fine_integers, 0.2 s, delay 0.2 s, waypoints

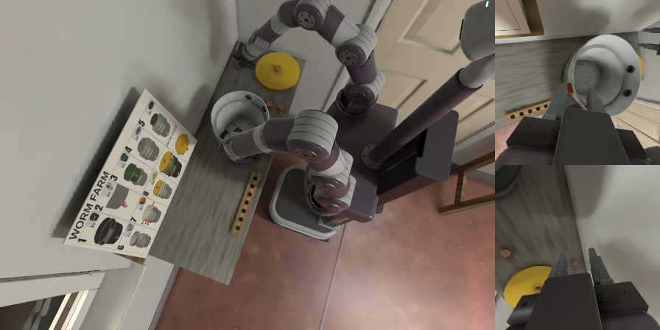R 557 -261 247, 47 3 -88, 88 -2 47, 43. L 439 105 355, 33 -37 -87, -38 -89 24, 40. Base. Camera 225 455 1310, 12 -28 -95, -94 -35 -2
55745,-26137,24659,19723,19408,5243,4251,43873,10501,35503,27174,-4648,5691,3999,0,0,0

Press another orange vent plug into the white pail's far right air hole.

57494,-33035,16443,13537,22172,2119,4251,48430,8764,36450,28821,-5544,7832,3999,80,61,-2
